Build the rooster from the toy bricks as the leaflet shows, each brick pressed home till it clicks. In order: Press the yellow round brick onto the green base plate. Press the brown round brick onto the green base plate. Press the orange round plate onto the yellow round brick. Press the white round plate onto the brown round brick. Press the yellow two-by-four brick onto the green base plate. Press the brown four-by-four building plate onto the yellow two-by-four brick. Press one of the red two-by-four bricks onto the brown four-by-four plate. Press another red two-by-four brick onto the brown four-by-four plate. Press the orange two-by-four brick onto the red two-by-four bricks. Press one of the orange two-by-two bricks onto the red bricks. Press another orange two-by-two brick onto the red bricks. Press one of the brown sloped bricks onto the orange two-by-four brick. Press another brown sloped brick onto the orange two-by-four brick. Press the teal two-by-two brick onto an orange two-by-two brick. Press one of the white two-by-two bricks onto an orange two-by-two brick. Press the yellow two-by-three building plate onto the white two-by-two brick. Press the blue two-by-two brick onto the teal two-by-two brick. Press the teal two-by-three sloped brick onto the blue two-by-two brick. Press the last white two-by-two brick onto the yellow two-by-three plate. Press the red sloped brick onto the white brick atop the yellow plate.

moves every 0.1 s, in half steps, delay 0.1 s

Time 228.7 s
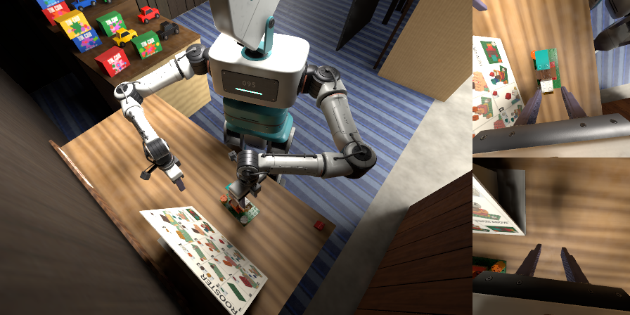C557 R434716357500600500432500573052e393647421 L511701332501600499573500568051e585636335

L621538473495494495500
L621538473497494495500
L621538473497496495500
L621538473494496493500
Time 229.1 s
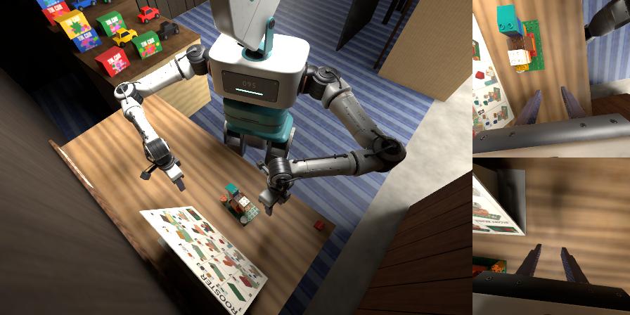C557 R434716357500600500432500573052e393647421 L536708326504600496571500571051e608637341

L621538473494496493500
L619538474497496495500
L611536476497496495500e563490552
L600530479497496495500e549488545
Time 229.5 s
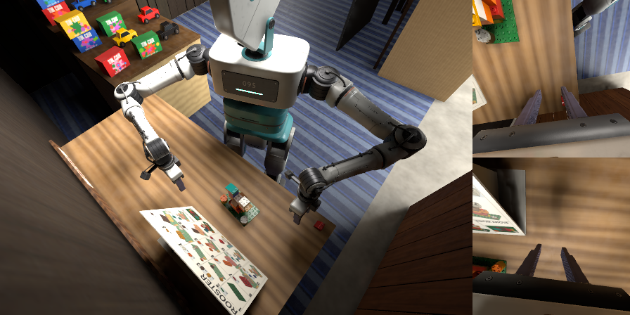C557 R434716357500600500432500573052e393647421 L563717320508599492569500573051e627639354

L570520482497498495500e533496533
L543514489497498497500
L519506495
hold
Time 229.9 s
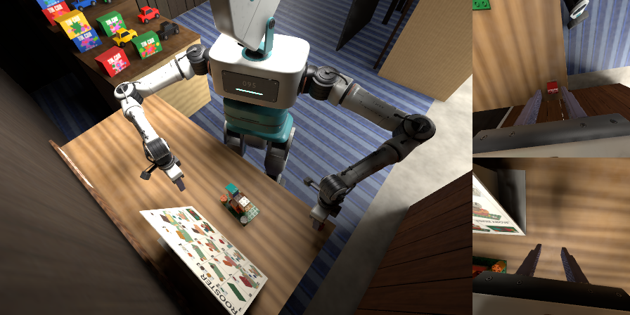C557 R434716357500600500432500573052e393647421 L579722317511599490567500574051e634637361

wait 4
L500500500
hold
hold
L500522500
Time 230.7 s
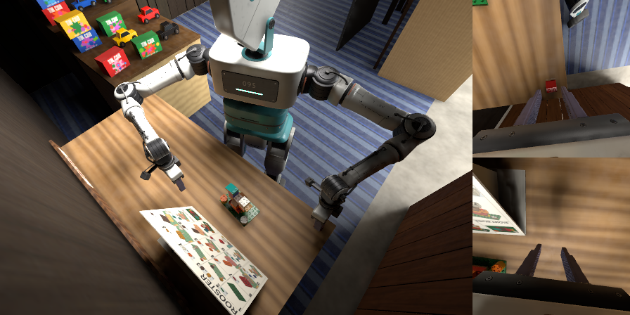C557 R434716357500600500432500573052e393647421 L580722317511599490567500574051e635637362

L500542500
L500542502
L502530501
L500518500
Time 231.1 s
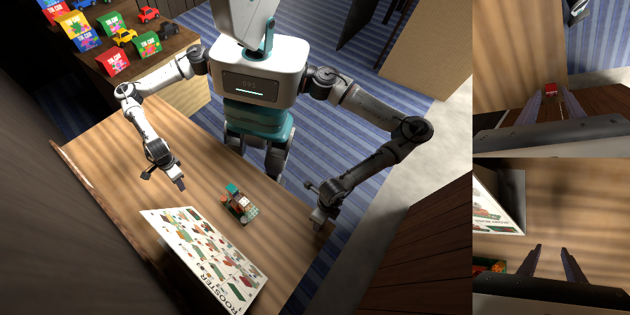C557 R434716357500600500432500573052e393647421 L580729317511599490567500574051e634639361

L500510498500500500460
L500506500500500500460
L500502500500500500460
hold
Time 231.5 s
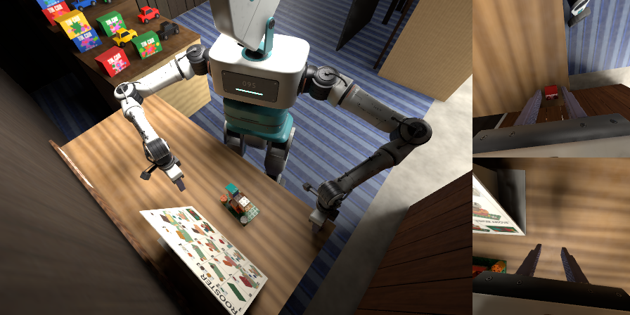C557 R434716357500600500432500573052e393647421 L580731317511599490567500574051e633640360

hold
L500500500
hold
L500500500500500500460
L500500500500500500490
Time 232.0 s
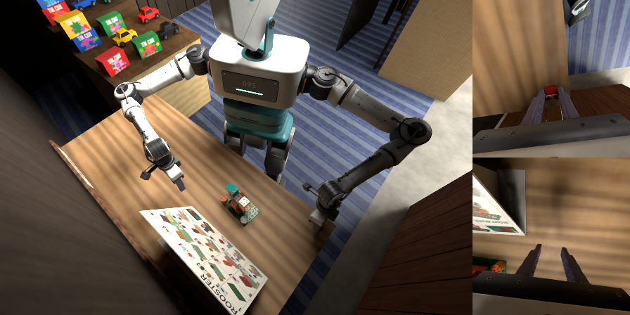C557 R434716357500600500432500573052e393647421 L580731317511599490567500574031e633640360

L500500500500500500490
L500496500500498500490
L496480501500492500500
L492462502500480500500
L479452507500458500500
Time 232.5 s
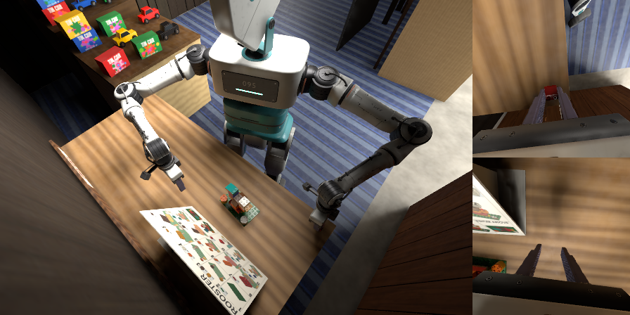C557 R434716357500600500432500573052e393647421 L580730317511599490565500576030e633640360

L464450511500440500500
L453456512500432500500
L447462511500430500500
L444466514502430500500e455498462
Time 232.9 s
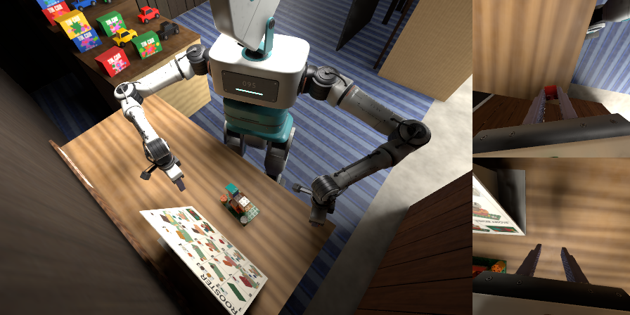C557 R434716357500600500432500573052e393647421 L573719319514599495530500595030e629639356

L442470515502430500500e456492464
L439470513500430500500
L440472515500430500500
L440472515500428500500
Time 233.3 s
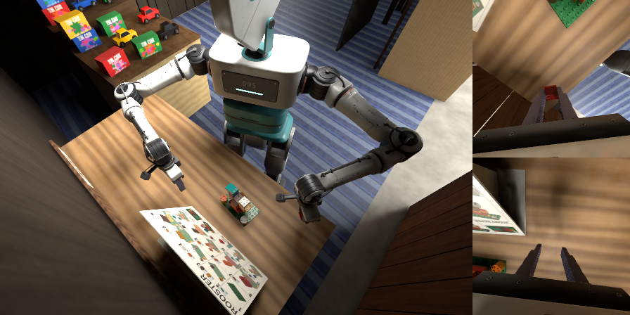C557 R434716357500600500432500573052e393647421 L560712322515599504477500597030e619638348

L439472513500428500500
L437470514500430500500
L437472514500430500500
L437474514498430500500
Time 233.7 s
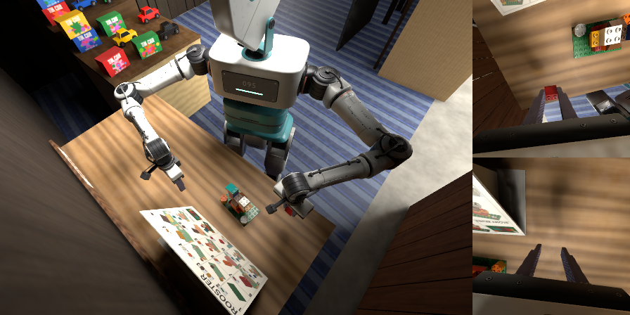C557 R434716357500600500432500573052e393647420 L546706325511599511430500572030e610638342

L437474514499430502500e470490487
L437476514500430502500e468490488
L435480512500428500500e464490487
L433484513500428500500
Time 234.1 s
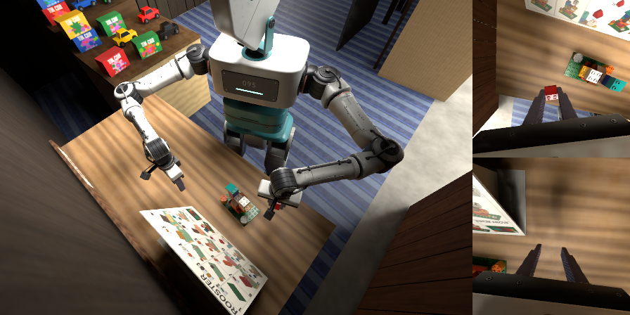C557 R434716357500600500432500573052e393646421 L533700328504599514404500527030e602637339

L433486513500430502500
L431488513500430502500
L433494511500430500500
L436498510500436500500
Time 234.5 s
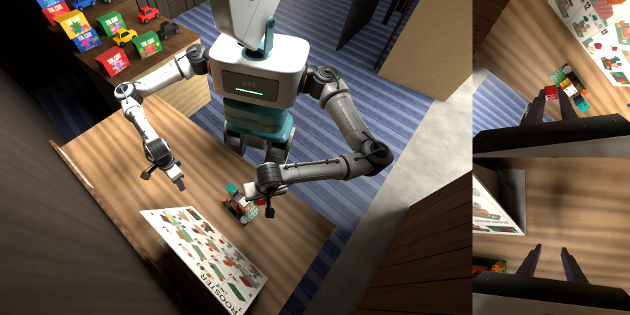C557 R434716357500600500432500573052e393647421 L518697331496599515404500473030e593636337

L445502510500444502500
L462502505499458502500
L478502503498474500500
L488502503500488500500
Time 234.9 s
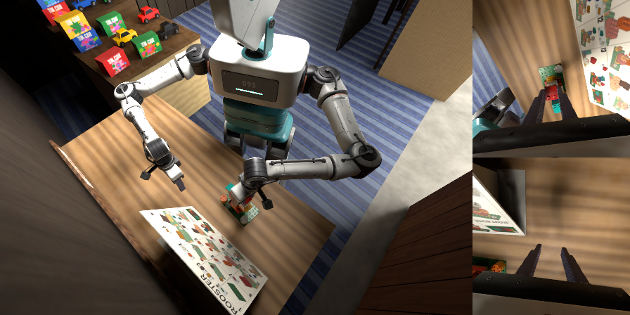C557 R434716357500600500432500573052e393647421 L506697333491599512423500436030e586637335

hold
hold
hold
hold
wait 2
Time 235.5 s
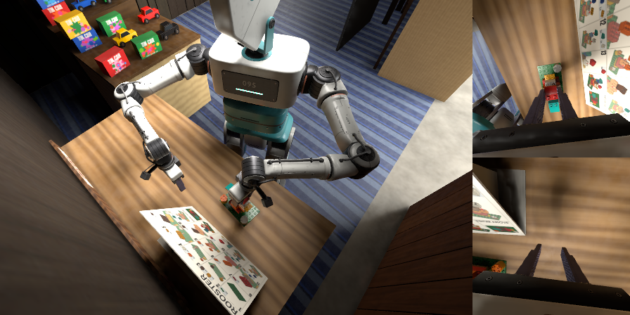C557 R434716357500600500432500573052e393647421 L504697333490599511426500433030e585637335

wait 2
L500506500
L500512500
L502514500
L502514500
L500514500
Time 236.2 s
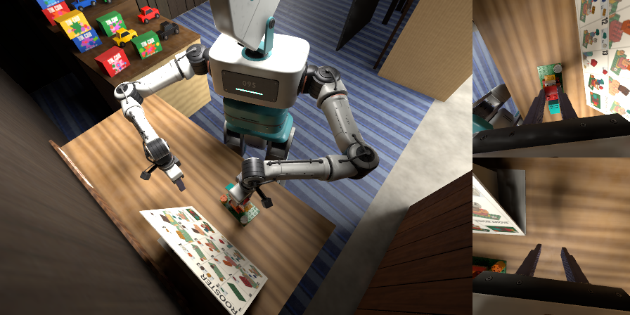C557 R434716357500600500432500573052e393647421 L505699333490599511426500433030e586638335

L498516500
L498516500
L500516500e500500500
L502520500
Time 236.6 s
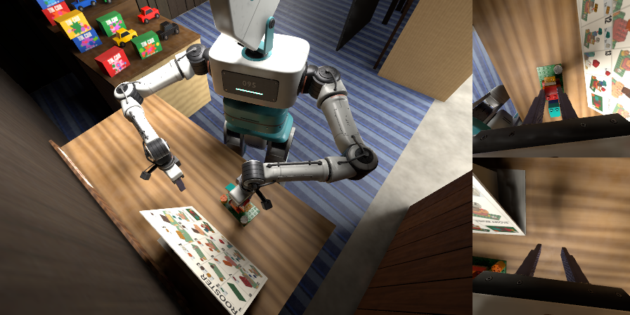C557 R434716357500600500432500573052e393647421 L505702333490599511426500433030e586639335

L502522500
L502520500
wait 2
L500510500
L500502500500500500521
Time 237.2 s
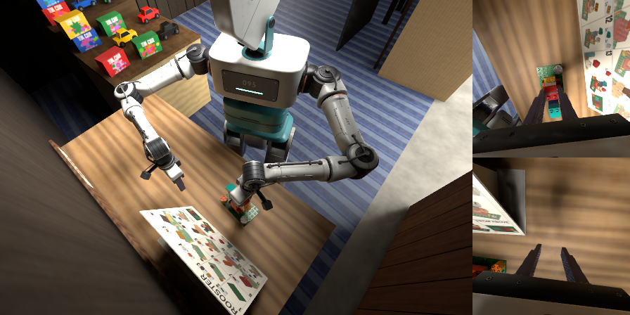C557 R434716357500600500432500573052e393647421 L505703333489599511426500433030e586639335

L500500500
hold
hold
hold
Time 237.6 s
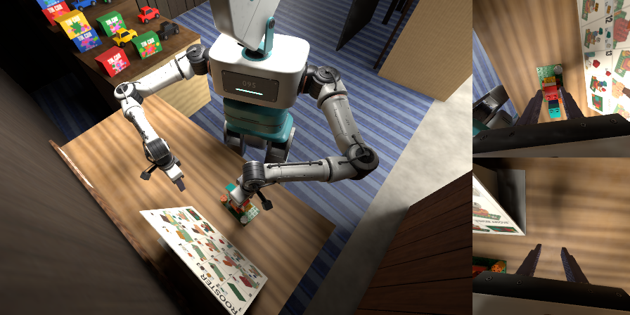C557 R434716357500600500432500573052e393647421 L505703333489599511426500433052e586639335

hold
L500496500
L500478500
L500456502
L506438515
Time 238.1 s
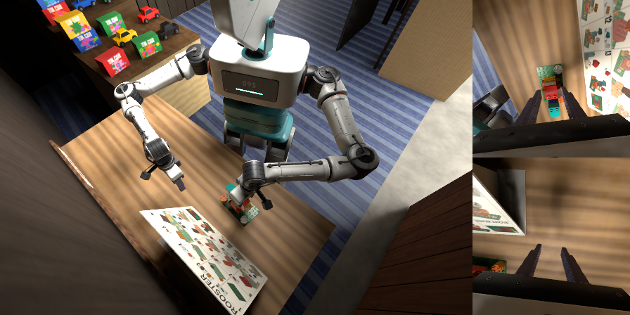C557 R434716357500600500432500573052e393647421 L505701333489599511426500433051e586638335

L510426531500498498519
L515428542
L516436546
L513456536
